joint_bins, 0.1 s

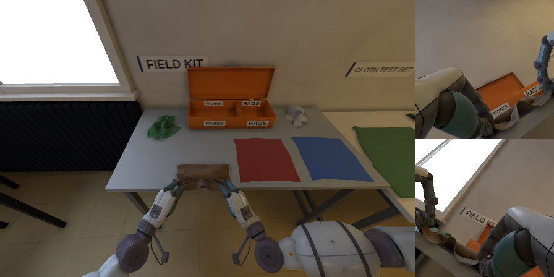R joints 66 56 -108 127 -78 -69 117, 490 -65 845, 78 36 -51, 46 23 86, 0, tips 20 52 151, 29 67 154, 6 66 153. L joints -5 33 -18 127 59 11 -40, 493 111 850, 78 -37 -50, -46 21 -86, 0, tips 21 -50 154, 30 -66 156, 6 -61 154. Torso joints 480. Base. Head 0 45. Camera 197 0 1445, 71 0 -71, 0 -100 0

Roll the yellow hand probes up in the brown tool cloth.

128 129 128 128 127 128 129 0 128 128 128 128 128 128 128 128 128 127 130 128 128 130 129 128 0 128 128 128 128 128 128 128 128 128 128 128 128 128 128 128
